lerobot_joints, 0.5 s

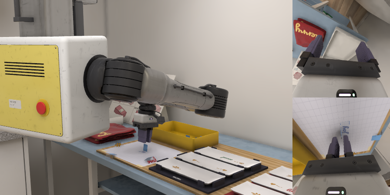R joints 73 21 -88 98 81 -88 1, 466 -23 56, -12 4 -99, -96 24 12, 15. L joints 77 82 -66 115 93 -101 34, 407 449 236, 0 0 -100, 0 100 0, 94. Torso joints 376. Base. Camera -752 -802 475, 83 53 -17, 53 -85 -1
{"right_j1.pos": 72.7, "right_j2.pos": 21.1, "right_j3.pos": -88.0, "right_j4.pos": 98.2, "right_j5.pos": 80.6, "right_j6.pos": -87.6, "right_j7.pos": 0.9, "right_grip.pos": 16, "left_j1.pos": 77.0, "left_j2.pos": 81.6, "left_j3.pos": -66.2, "left_j4.pos": 115.4, "left_j5.pos": 93.0, "left_j6.pos": -100.7, "left_j7.pos": 33.7, "left_grip.pos": 100, "t1.pos": 375.7, "forward.pos": 0.0, "left.pos": 0.0, "turn_left.pos": 0.0}

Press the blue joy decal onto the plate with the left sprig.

{"right_j1.pos": 71.4, "right_j2.pos": 21.0, "right_j3.pos": -87.4, "right_j4.pos": 96.8, "right_j5.pos": 81.6, "right_j6.pos": -87.2, "right_j7.pos": 4.1, "right_grip.pos": 16, "left_j1.pos": 77.0, "left_j2.pos": 81.6, "left_j3.pos": -66.2, "left_j4.pos": 115.4, "left_j5.pos": 93.0, "left_j6.pos": -100.7, "left_j7.pos": 33.7, "left_grip.pos": 100, "t1.pos": 375.6, "forward.pos": 0.0, "left.pos": 0.1, "turn_left.pos": 0.0}
